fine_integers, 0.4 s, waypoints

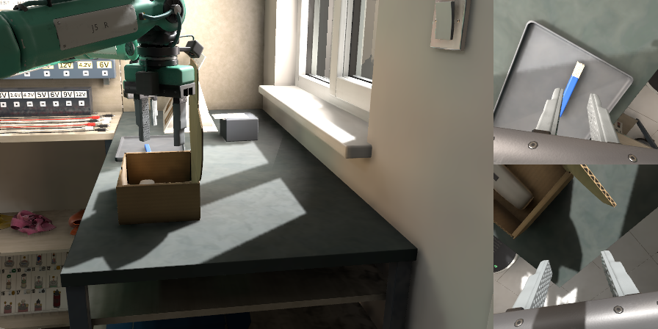R 632 -313 197, 0 1 -100, 83 -56 -1, 60. L 591 260 104, 2 -1 -100, -95 -31 -1, 30. Base. Camera 635 -1148 394, 17 94 -29, 99 -17 1
63216,-31344,19662,-27703,-14658,-36,6035,59053,25981,10414,-25461,18382,-357,3015,0,0,0

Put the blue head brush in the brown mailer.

63200,-31331,19670,-27707,-14659,-32,6035,58536,29200,7093,-23185,21111,-133,3015,-6,0,0
